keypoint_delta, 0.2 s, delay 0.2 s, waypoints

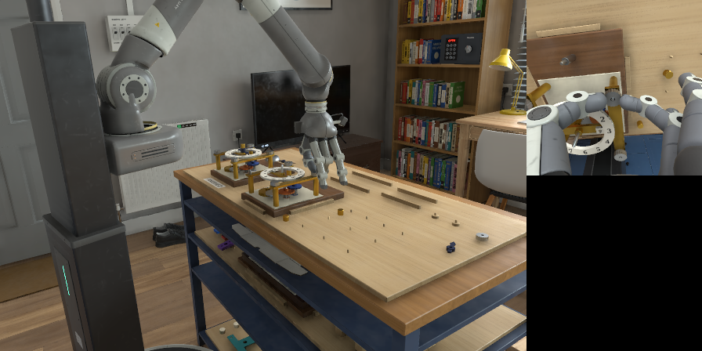R 137 353 1149, 0 100 0, 37 1 -93, 16, tips 0 -22 159, 30 98 175, 0 17 161, -30 95 177. Base. Camera 461, -1 30 95, 100 5 0

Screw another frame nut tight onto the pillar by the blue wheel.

R498502500515500487484499513t500518489i500499501m500472481r500500500 B500500500
